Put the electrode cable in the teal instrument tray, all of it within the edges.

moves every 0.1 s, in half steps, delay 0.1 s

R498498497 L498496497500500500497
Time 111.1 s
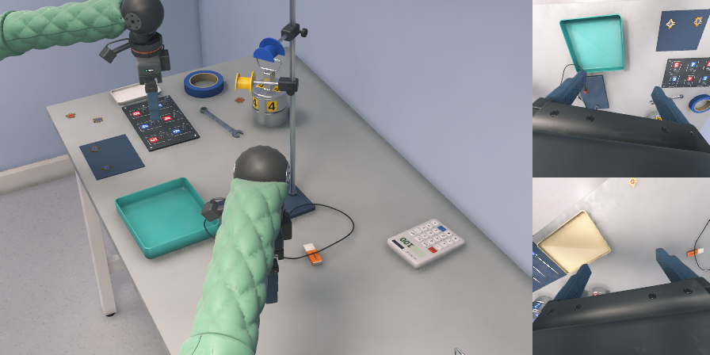C537 R498747506500600500482500598110e467708384 L437742637500600500482500598110e321725670

L503500489
L511506478500500500487e527496499
L527518458
L543530437500500500490
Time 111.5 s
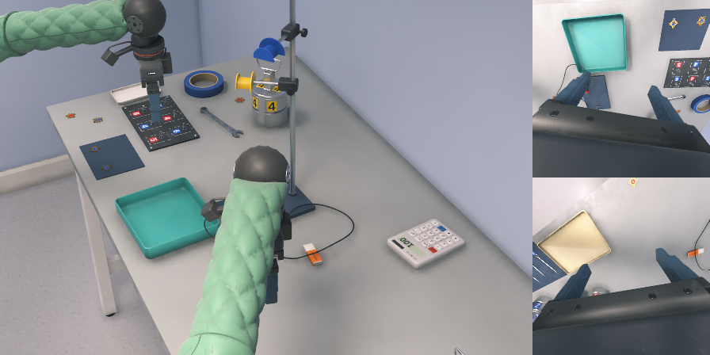C537 R498748506500600500482500598110e467708384 L438744634500600500482500598097e322725670

L555536422
L559540412500500500491
L559540412e578444475
R497496499 L561540416499500498491e580446471
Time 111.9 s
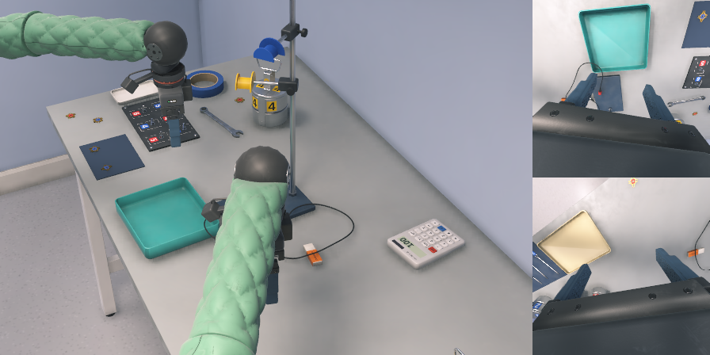C537 R498748506500600500482500598110e467708384 L450752619499600500482500598078e334717668

L565542418e587450468
L567542426499502498491e592460467
L570542429e599464464
L573542434501502497492e601470460
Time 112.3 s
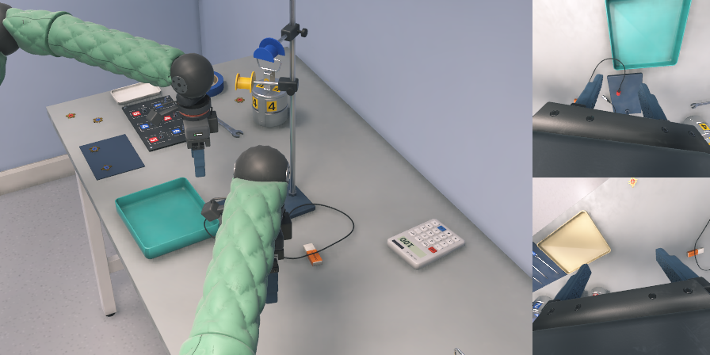C537 R498747506500600500482500598110e467708385 L464762603499600500483500598060e350707662

L576542439501502497500e602478457
L582542445499502498493e605484453
L586542452499504498500e605492453
L588544460499504498493e605500451
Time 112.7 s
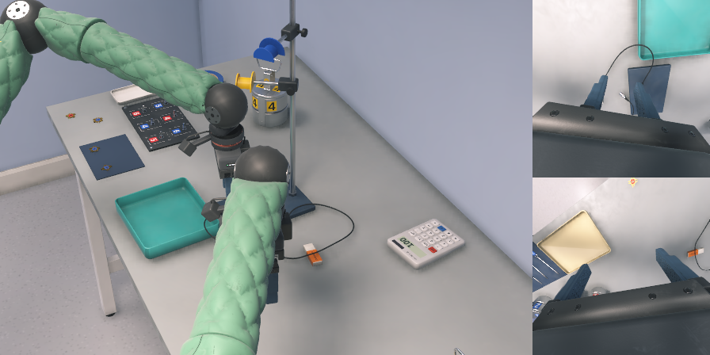C537 R498748506500600500482500598110e467708385 L481772591499600500484500599045e369701653

L592544467499504498500e603506450
L594546471501506497495e606536457
L587546475501506497500e598554466
L580552479
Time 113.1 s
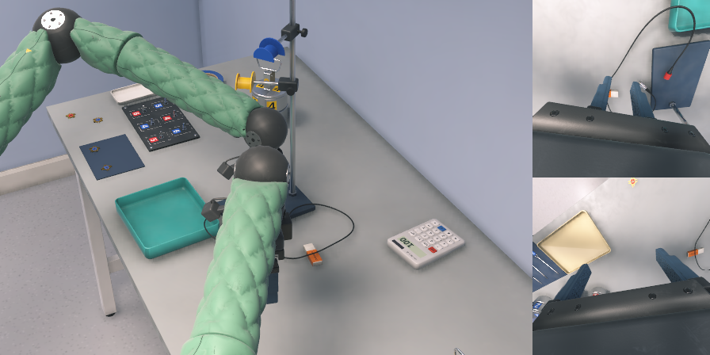C537 R498747506500600500482500598110e467708385 L500782584500600500488500599033e388702645

L562552484499504498500
L545556486502504499497
L528558493
L516558496e539532483
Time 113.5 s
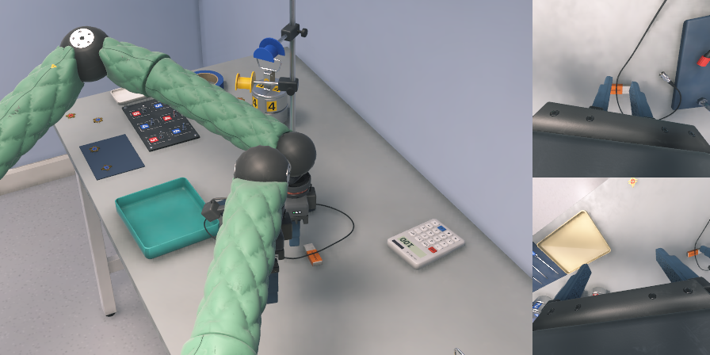C537 R498748506500600500482500598110e467708385 L513794581499600500491500600030e401710639

L508550498499500498500e530528488
L503534498e524520489
L499516498e518518492
L498502497
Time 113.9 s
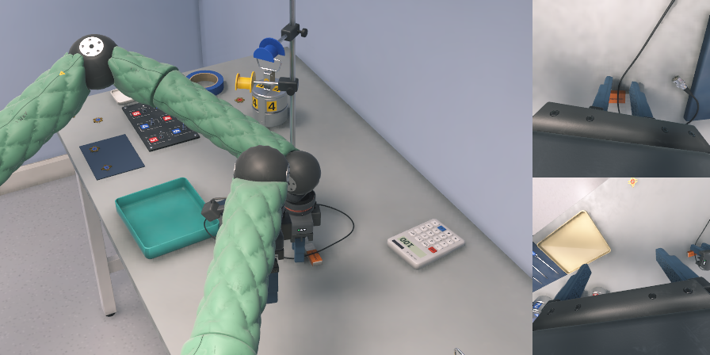C537 R498748506500600500482500598110e467708385 L514804581500600500491500600030e405714638

hold
hold
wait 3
L497494499
hold
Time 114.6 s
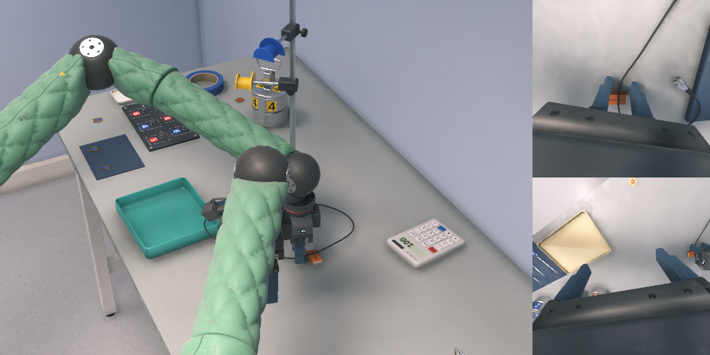C537 R498748506500600500482500598110e467708385 L514804581500600500491500600030e405715638

L498494497
hold
hold
L499500498
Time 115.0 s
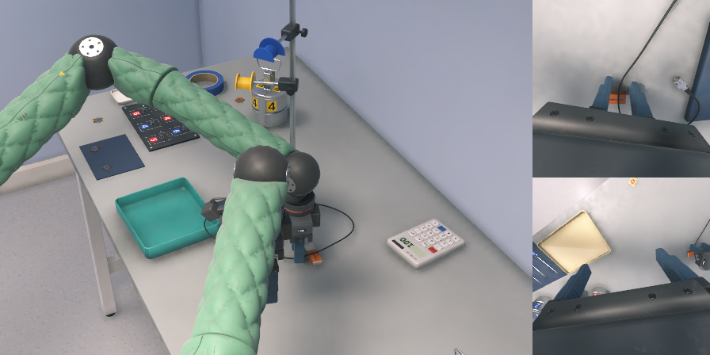C537 R498747506500600500482500598110e467708385 L514804581500600500491500600030e405715638

L497504499
L497506499
L499508498
L499508498
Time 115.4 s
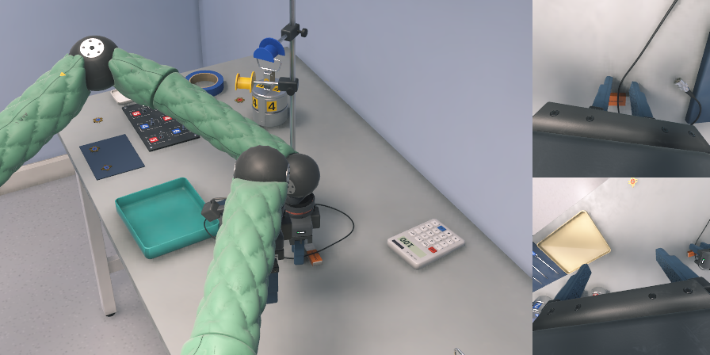C537 R498748506500600500482500598110e467708385 L514805581500600500491500600030e405715638

L498508497
L496508497
L497508499
L497508499
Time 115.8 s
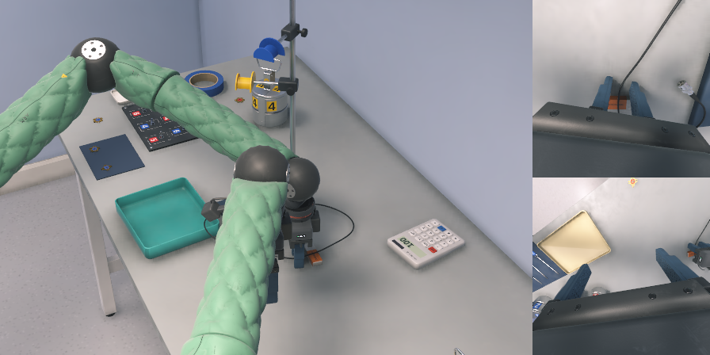C537 R498747506500600500482500598110e467708385 L514807581500600500491500600030e406717638

L499496498
hold
hold
hold
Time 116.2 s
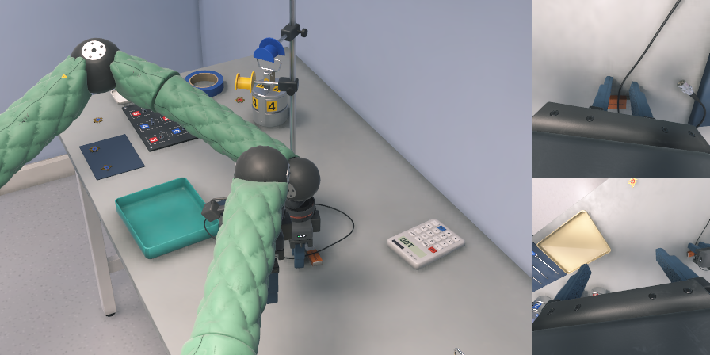C537 R498748506500600500482500598110e467708385 L514807581500600500491500600030e406717638

hold
hold
L497496499500500500476
hold
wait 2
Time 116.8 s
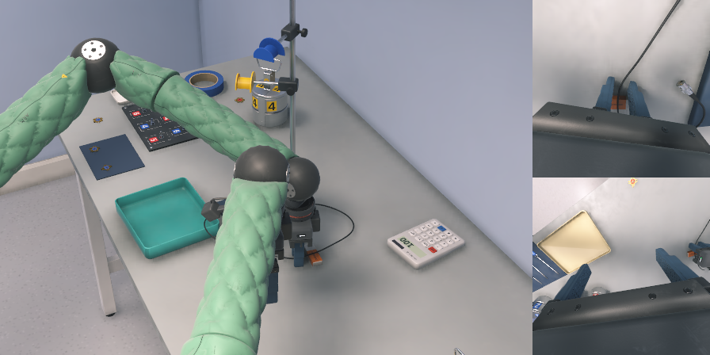C537 R498748506500600500482500598110e467708385 L514807581500600500491500600013e406717638

hold
hold
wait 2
L499486498
L498472497
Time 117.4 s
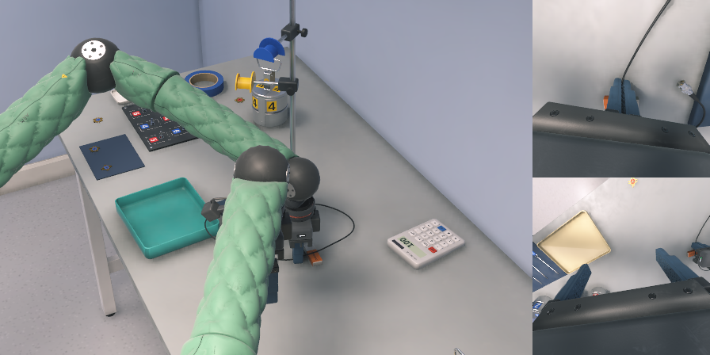C537 R498748506500600500482500598110e467708385 L514807581500600500491500600003e406717638

L496452497
L495434496e501480490
L488418495e497472490
L480408493e490470494
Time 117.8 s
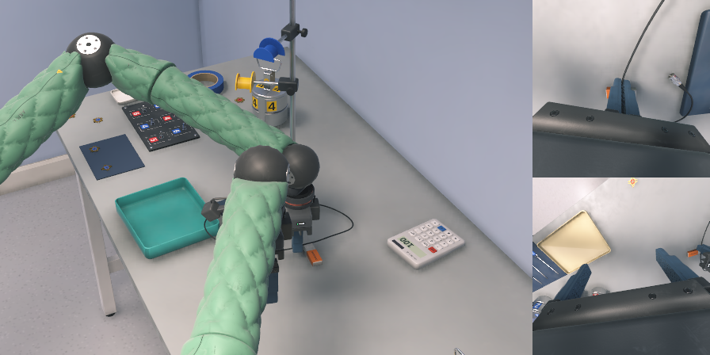C537 R498748506500600500482500598110e467708385 L514797581500600500491500600003e404714639

L467406493e479472503
L453404494502500499500e468470509
L439408497501500497500e457472517
L430412498500500496500e451478523
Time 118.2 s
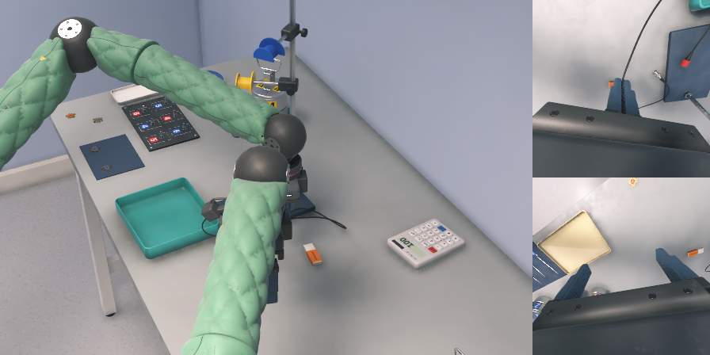C537 R498748506500600500482500598110e467708385 L506778580501600500491500600003e397706640

L425414501e446480526
L423416502501500497500e445482524
L423416506500500496500e442484523
L426416511e442490523
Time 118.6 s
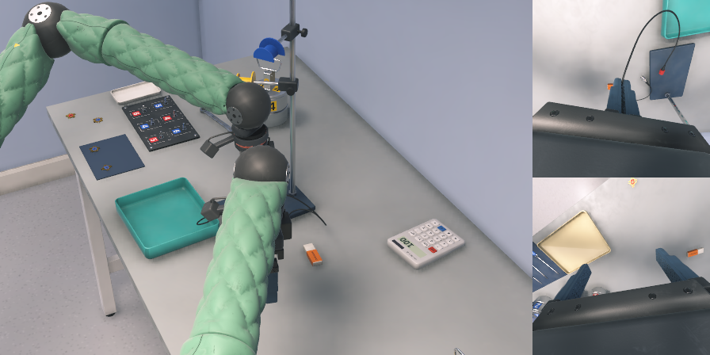C537 R498747506500600500482500598110e467708385 L491761580505600500491500600003e383700646

L435416518498500497500e447494520
L439416527e447496520
L443416538499500498500e449498519
L450416546501500497500e453502519
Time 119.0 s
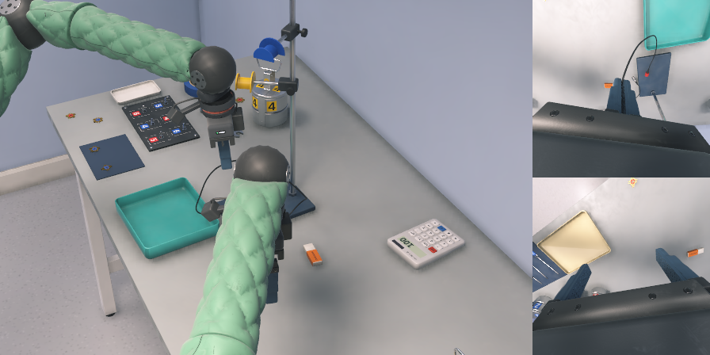C537 R498747506500600500482500598110e467708385 L477744585507600499491501600003e368698652

L457414554500500496500e455506518
L461416561e459506516
L463416566498500497500e462506514
L467418564e469504510
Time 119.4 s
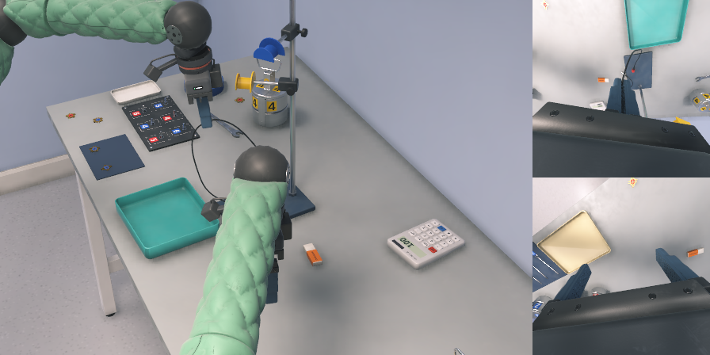C537 R498747506500600500482500598110e467708385 L468727597510599498491502600003e355699656

L469418560499500498500e476502506
L472420552501500497500e482496501
L478424539e491490496
L485422527e501482490
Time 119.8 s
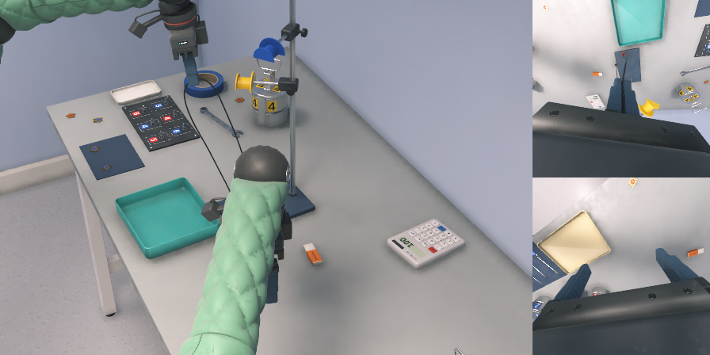C537 R498748506500600500482500598110e467708384 L463711610513599497491504600003e347699659

L491428512500500500500e513476486
L495432503e515474485
L494444494e516476484
L491454489e515480485
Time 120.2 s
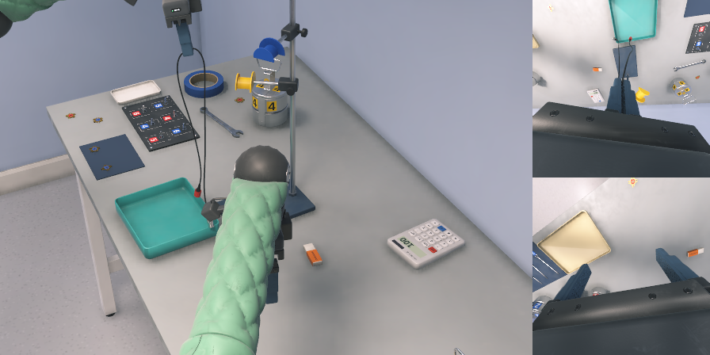C537 R498747506500600500482500598110e467708384 L461696613513599497491504600003e347695656

L487472484
L483486482
L481496478
L480500477
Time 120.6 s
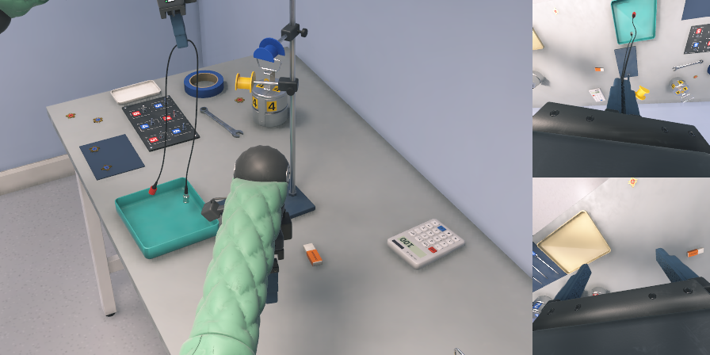C537 R498747506500600500482500598110e467708385 L459692610513599497491504600003e347692655

L485500481
L490498487
L495498491
hold
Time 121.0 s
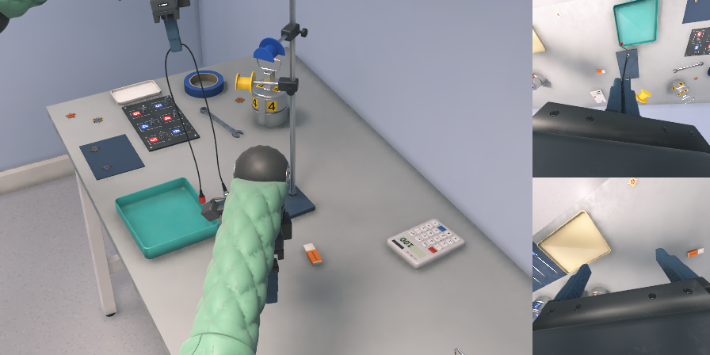C537 R498747506500600500482500598110e467708385 L456692607513599497491504600003e346693655

hold
hold
hold
hold
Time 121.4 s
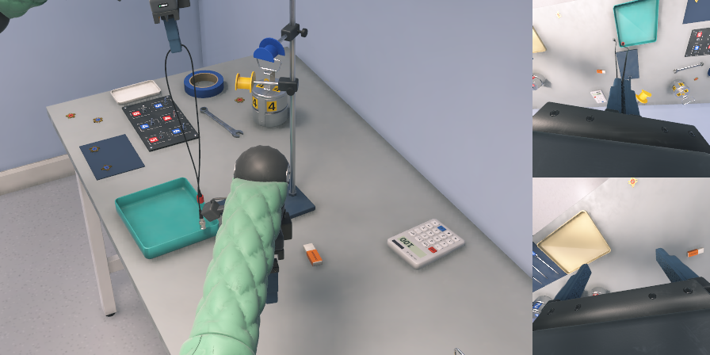C537 R498748506500600500482500598110e467708385 L456693607513599497491504600003e346693655

L497496495
hold
hold
hold
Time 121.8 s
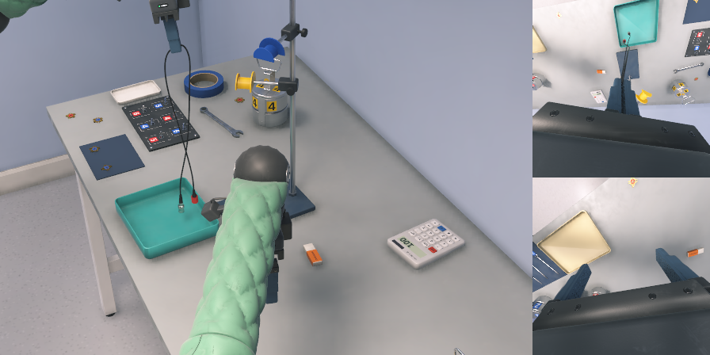C537 R498747506500600500482500598110e467708385 L456693607513599497491504600003e346693655

hold
hold
hold
hold
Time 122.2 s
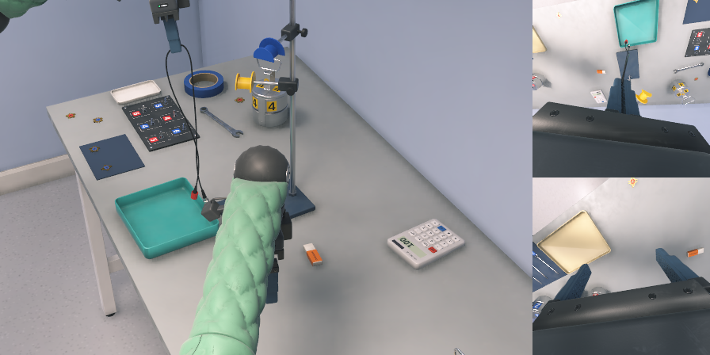C537 R498747506500600500482500598110e467708385 L456693607513599497491504600003e346693655

hold
hold
hold
hold
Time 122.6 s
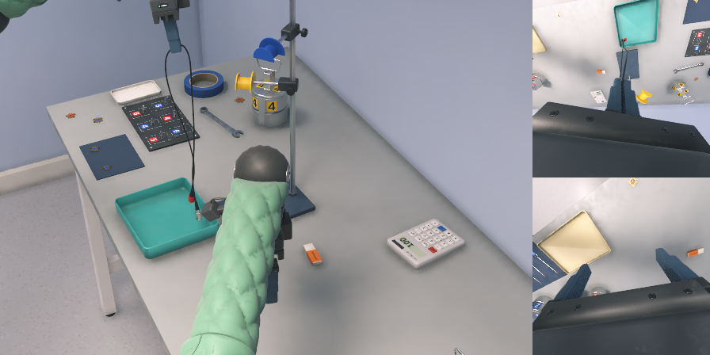C537 R498747506500600500482500598110e467708385 L456693607513599497491504600003e346693655

hold
hold
hold
hold
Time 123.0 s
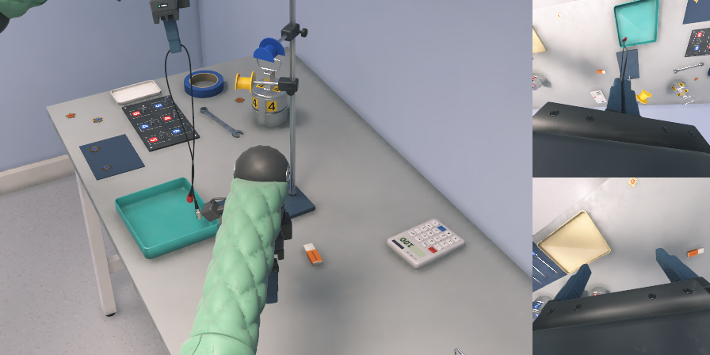C537 R498747506500600500482500598110e467708385 L456693607513599497491504600003e346693655

hold
hold
hold
hold
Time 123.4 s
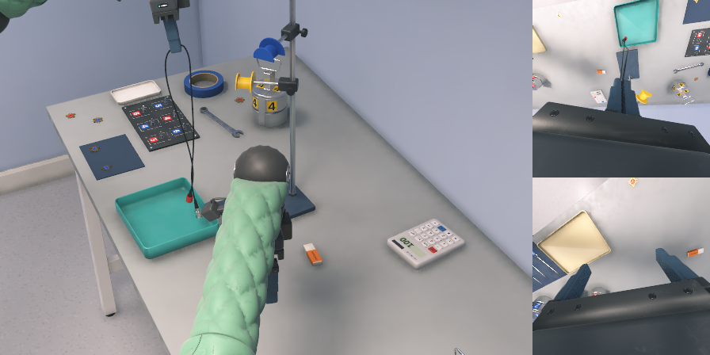C537 R498747506500600500482500598110e467708385 L456693607513599497491504600003e346693655

hold
hold
hold
hold
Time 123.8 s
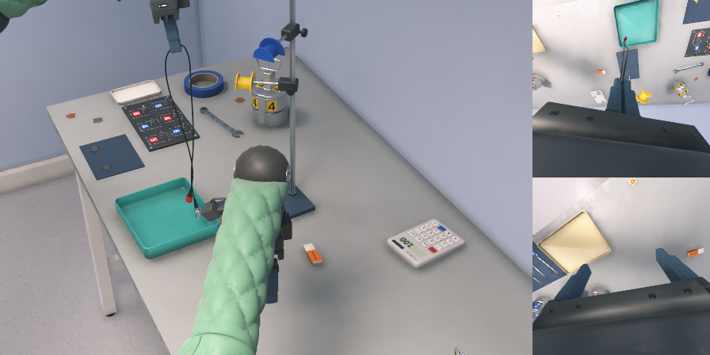C537 R498747506500600500482500598110e467708385 L456693607513599497491504600003e346693655

hold
hold
L486496499
L475498500
L467504498
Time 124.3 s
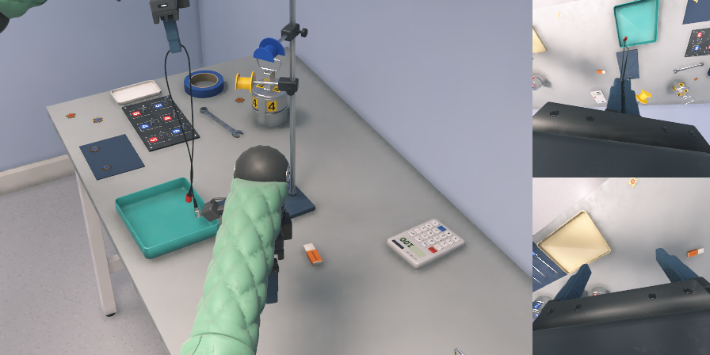C537 R498748506500600500482500598110e467708385 L455693607513599497491504600003e345693656

L463514491e485514510
L458532470502510499500e483518511
L458548453504520500500e487524514
L449572441507534501500e490536519
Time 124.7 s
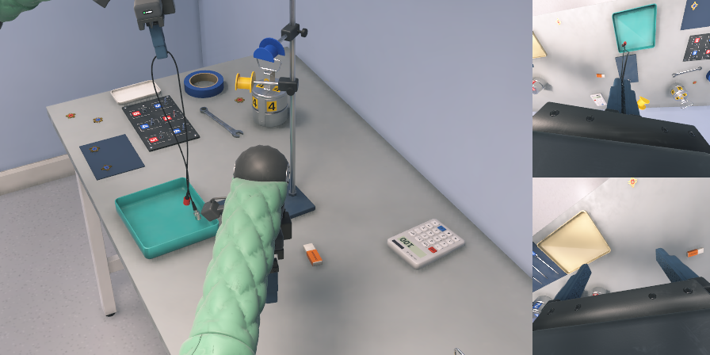C537 R498747506500600500482500598110e467708385 L448696605513599497493503600003e340696658

L441590439507546501500e486546524
L443592454509552500500
L450584475509556500500
L459578496507560501500
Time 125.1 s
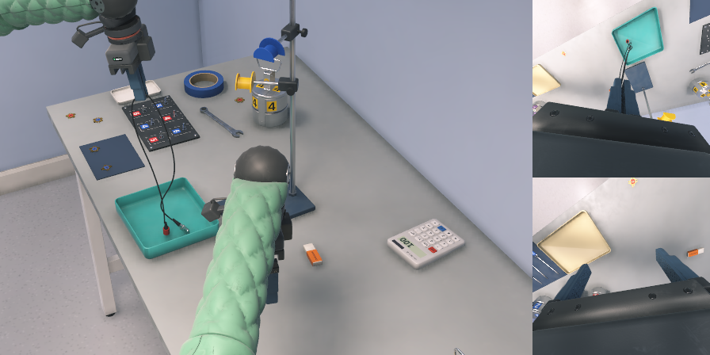C537 R498748506500600500482500598110e467708385 L438714594513599500523497597003e336705663

L464576509508560502500e479560523
L458576519510562501500e469564522
L449574528510562501500
L445574537510562501500
